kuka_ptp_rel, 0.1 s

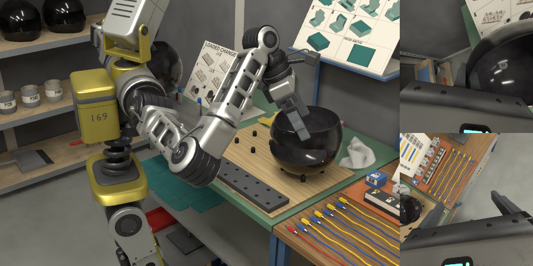R joints 159 89 -111 113 -95 115 -134, 338 -474 486, 43 -25 -87, -50 -86 0, 110. L joints 68 96 -75 46 108 -47 -73, 317 835 281, 51 39 -76, -16 -83 -53, 6. Torso joints 473. Base. Camera -184 -1278 954, 29 84 -47, 94 -33 -2

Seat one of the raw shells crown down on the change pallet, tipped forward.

L: GRIP(0.0)
